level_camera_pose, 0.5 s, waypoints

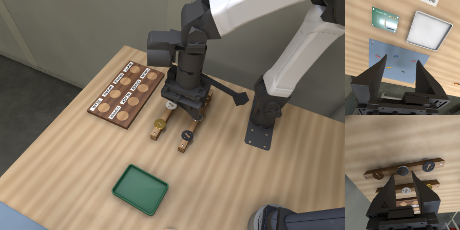R 96 503 377, -1 100 0, -41 0 -91, 44. L -237 447 -46, 6 100 0, -34 2 -94, 75. Camera 557, 4 81 58, 100 -5 0
R524626344499600500459500409044 L441612238506600500466502406075

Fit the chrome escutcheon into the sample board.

R523630344499600500458500409044
